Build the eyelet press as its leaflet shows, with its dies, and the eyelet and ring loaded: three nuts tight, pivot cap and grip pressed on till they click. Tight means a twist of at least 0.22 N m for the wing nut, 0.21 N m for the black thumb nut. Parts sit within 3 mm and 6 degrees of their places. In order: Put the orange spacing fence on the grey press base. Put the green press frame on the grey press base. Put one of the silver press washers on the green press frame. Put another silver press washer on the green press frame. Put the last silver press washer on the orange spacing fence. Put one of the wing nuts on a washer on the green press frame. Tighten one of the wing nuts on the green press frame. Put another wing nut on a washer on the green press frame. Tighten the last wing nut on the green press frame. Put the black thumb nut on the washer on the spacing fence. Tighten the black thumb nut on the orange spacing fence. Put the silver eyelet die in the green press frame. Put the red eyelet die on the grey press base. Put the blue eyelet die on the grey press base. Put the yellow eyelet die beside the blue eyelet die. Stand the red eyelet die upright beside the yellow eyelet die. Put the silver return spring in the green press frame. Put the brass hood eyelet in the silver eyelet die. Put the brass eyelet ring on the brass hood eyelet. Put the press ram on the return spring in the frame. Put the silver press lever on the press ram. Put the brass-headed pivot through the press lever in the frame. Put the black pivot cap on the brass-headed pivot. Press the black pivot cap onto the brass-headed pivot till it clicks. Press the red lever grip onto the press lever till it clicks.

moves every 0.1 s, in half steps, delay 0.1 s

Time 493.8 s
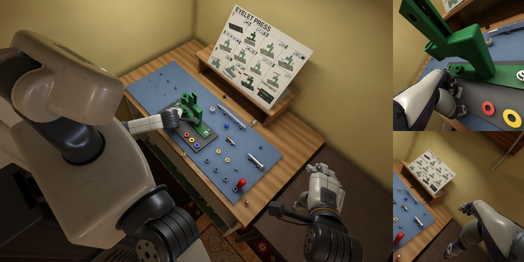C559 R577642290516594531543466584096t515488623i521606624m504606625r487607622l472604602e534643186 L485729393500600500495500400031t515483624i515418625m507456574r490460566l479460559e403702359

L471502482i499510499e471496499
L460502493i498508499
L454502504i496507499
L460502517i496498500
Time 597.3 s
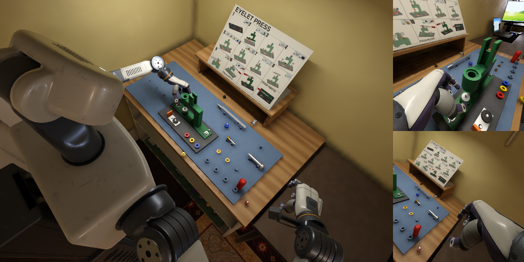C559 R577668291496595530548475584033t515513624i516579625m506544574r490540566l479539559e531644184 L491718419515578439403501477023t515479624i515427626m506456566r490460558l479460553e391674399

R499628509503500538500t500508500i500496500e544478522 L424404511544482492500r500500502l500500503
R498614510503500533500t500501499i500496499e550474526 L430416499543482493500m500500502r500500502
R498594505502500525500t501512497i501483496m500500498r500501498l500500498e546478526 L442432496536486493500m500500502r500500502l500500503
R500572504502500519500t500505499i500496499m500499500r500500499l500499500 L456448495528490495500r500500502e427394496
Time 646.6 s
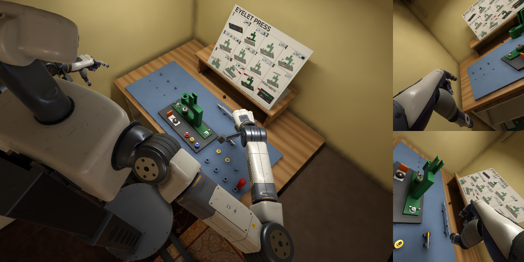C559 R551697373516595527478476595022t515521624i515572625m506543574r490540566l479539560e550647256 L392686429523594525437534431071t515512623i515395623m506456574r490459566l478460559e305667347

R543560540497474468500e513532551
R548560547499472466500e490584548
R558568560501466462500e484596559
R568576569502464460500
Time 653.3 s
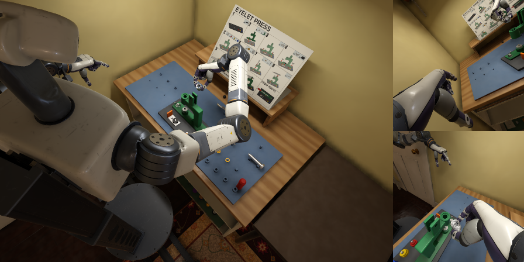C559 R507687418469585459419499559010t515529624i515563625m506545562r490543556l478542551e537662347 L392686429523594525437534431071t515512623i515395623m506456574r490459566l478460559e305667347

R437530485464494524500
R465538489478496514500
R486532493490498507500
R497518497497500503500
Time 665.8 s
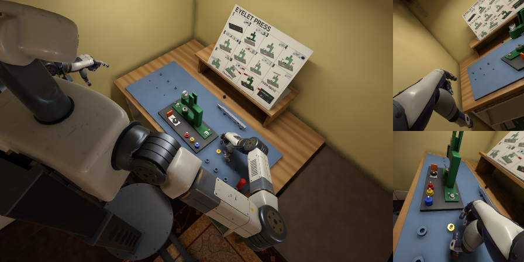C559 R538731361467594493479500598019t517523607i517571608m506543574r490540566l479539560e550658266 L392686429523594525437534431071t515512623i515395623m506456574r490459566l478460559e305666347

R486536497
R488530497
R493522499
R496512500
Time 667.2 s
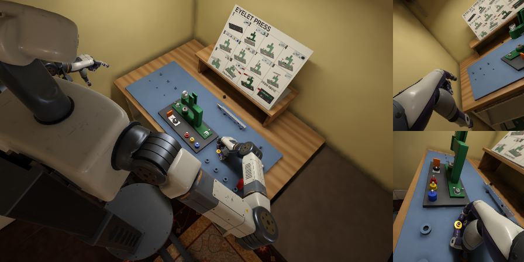C559 R535738360466594493479500598010t517528607i518564608m506543574r490540566l479539560e547663266 L392686429523594525437534431071t515512623i515395623m506456574r490459566l478460559e305666347

Rt500503500i501495500
Rt500504500i501495500
Rt500501500i500499500
Rt500502498i500498498m500500499r500500499l500500499
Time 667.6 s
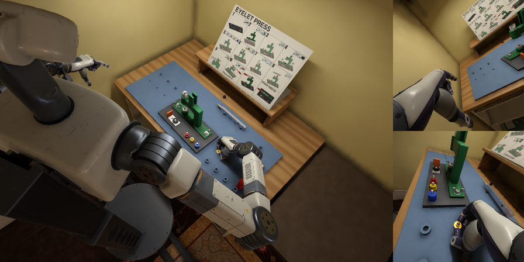C559 R536738361466594493479500598007t517530607i518560609m506543574r490540566l479539560e547663266 L392686429523594525437534431071t515512623i515395623m506456574r490459566l478460559e305666347

R500490500500498500500i500497498m500500497r500500497l501500497
R503468501t501503498i501495498
R497446519499492503500i501496499m500500497r500500497
R487432547498484505500m500500497r500500497l500500498
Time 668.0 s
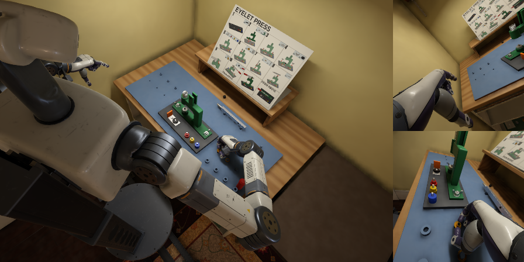C559 R536734361466594493478500598005t518531606i518560608m506544571r490540563l479539557e548662266 L393686429523594525437534431071t515512623i515395623m506456574r490459566l478460559e305666347

R473434579498474510500m500500497l500500498
R461448602497466512500
R449466615495460513500t499502499m500500498r500501498l500501498
R442476620493456514500
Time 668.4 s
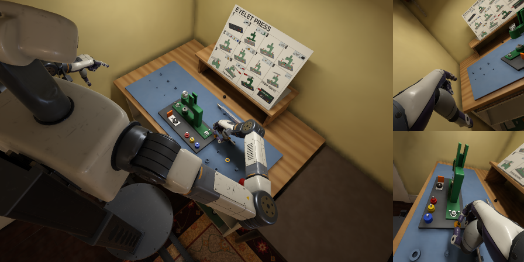C559 R531724373463592486464500593005t518532606i518560608m506544568r490540561l479539555e550666279 L392686429523594525437534431071t515512623i515395623m506456574r490459566l478460559e305666347

R439484622491454515500
R438488620490454513500
R433492618491454510500
R426494612491458510500
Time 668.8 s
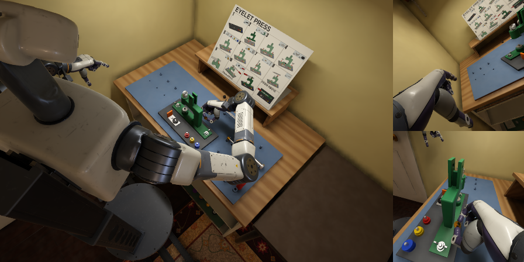C559 R519720396461587468437500578005t518532607i518560609m506544567r490541559l478540554e544675314 L393686429523594525437534431071t515512623i515395623m506456574r490459566l478460559e305666347

R420498593491464508500
R418506563492472506500
R430512525494482502500
R449514493498490501500
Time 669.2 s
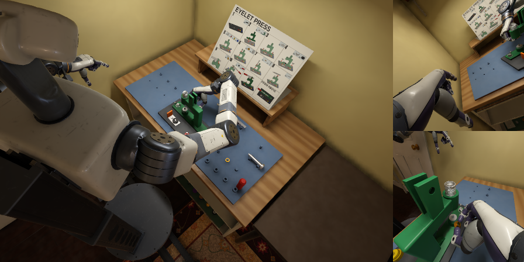C559 R502720414466581452418500558005t518532607i518560609m506544567r490541559l478540554e530672345 L392686429523594525437534430071t515512623i515395623m506456574r490459566l478460559e305666347

R474510480500496500500
hold
hold
hold
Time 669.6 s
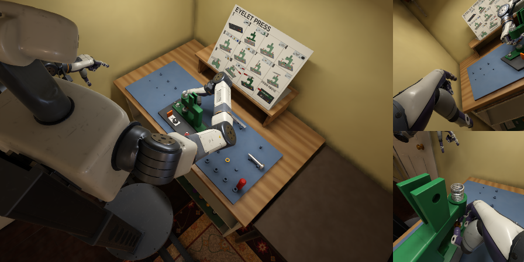C559 R497722412468581451416500555005t518532607i518560609m506544567r490541559l478540554e527674345 L393686429523594525437534431071t515512623i515395623m506456574r490459566l478460559e305666347

hold
hold
hold
hold
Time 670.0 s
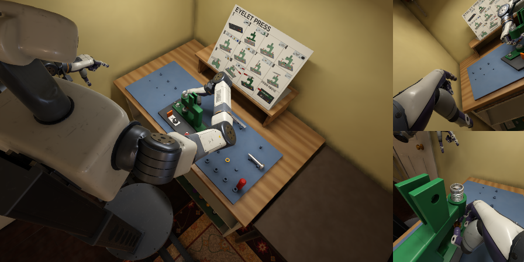C559 R497722412468581451416500555005t518532607i518560609m506544567r490541559l478540554e527674345 L392686429523594525437534431071t515512623i515395623m506456574r490459566l478460559e305666347

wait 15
Rt500501499i501495497m500501499r500501499
hold
R496502502
R488504503
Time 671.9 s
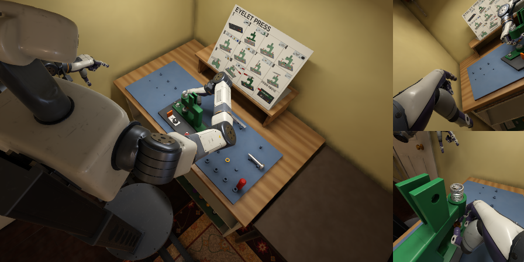C559 R497722412468581451417500555006t518532607i519560608m506544566r490542559l478540554e527674345 L392686429523594525437534431071t515512623i515395623m506456574r490459566l478460559e305666347

R483506505
R481508506500498500500
R487508505
R493506503
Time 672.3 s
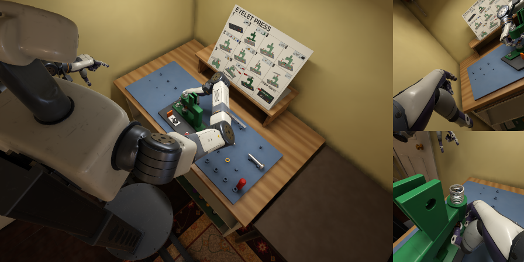C559 R494723413468581451416500555006t518531607i519560608m506545566r490542559l478540554e526674346 L392686429523594525437534431071t515512623i515395623m506456574r490459566l478460559e305666347

R498504501
R500506500
R500508500
R500510500
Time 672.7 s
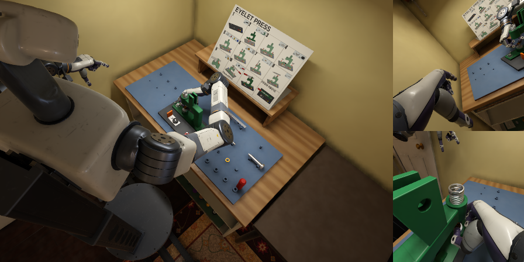C559 R493724413468581451416500554006t518531607i519560608m506545566r490542559l478540554e525674347 L392686429523594525437534431071t515512623i515395623m506456574r490459566l478460559e305666347

R500508500
hold
R500502500
hold
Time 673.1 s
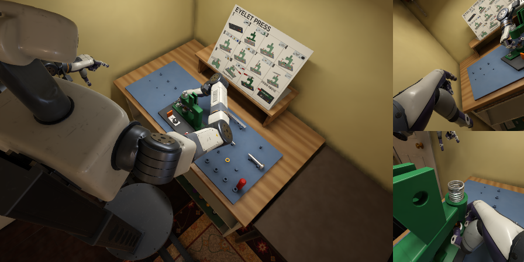C559 R493725413468581451416500554006t518531607i519560608m506545566r490542559l478540554e524675347 L392686429523594525437534431071t515512623i515395623m506456574r490459566l478460559e305666347

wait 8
Ri500496498
Rt500501499i500498499
Rt500499500i500501500
R501500502t500497501i500503500
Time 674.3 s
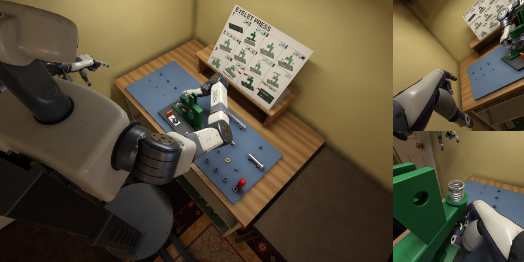C559 R493725413468581451416500554006t518531607i518560608m506545566r490542559l478540554e524675347 L392686429523594525437534431071t515512623i515395623m506456574r490459566l478460559e305666347

Rt500495500i500505500
Rt499491501i499510500m500499503r500500502l500500502
Rt499494500m500499505r500500503l501498503
Rt499497499i499505500m500500506r500500504
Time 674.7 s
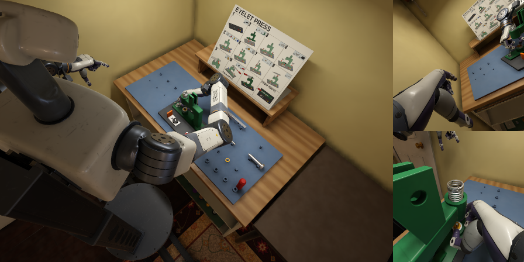C559 R493725413468581451416500554012t518527607i518564608m506545566r490542559l478540554e524675347 L392686429523594525437534431071t515512623i515395623m506456574r490459566l478460559e305666347

Rm500500505l501499503
R504492505r500500502l500500502
R507480512r500500502
R518464521500502500500m500500501l500500501
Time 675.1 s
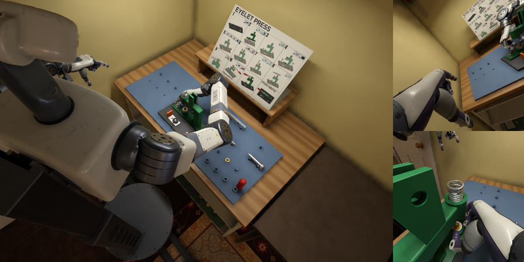C559 R493725413468581451416500554019t517523606i517571608m506544573r490542563l479538557e524674347 L392686429523594525437534431071t515512623i515395623m506456574r490459566l478460559e305666347

R528454525502504499500l500500501
R559456516504510498500r500499501
R591470500506516498500
R618492480505522496500r500499501e558484458
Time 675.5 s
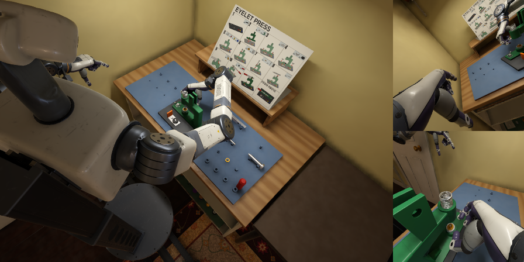C559 R499717418467582453418500557019t517523606i517571608m506544574r490541565l479539559e526670350 L392686429523594525437534431071t515512623i515395623m506456574r490459566l478460559e305666347

R621512464507524495500r500499501
R618524450506526493500
R609528440508528492500
R601526427507532491500
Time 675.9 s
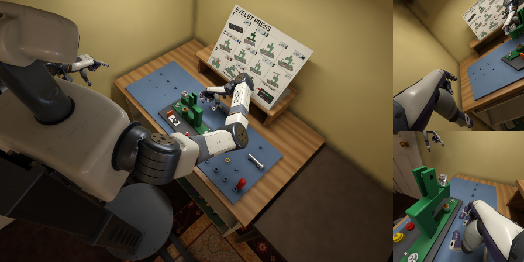C559 R522718412463585462428500569019t517523606i517571608m506544574r490540566l479539559e538669339 L393686429523594525437534431071t515512623i515395623m506456574r490459566l478460559e305667347

R591522413507532491500
R581514398507532491500
R568506389507532491500
R549498381505532491500e533474336
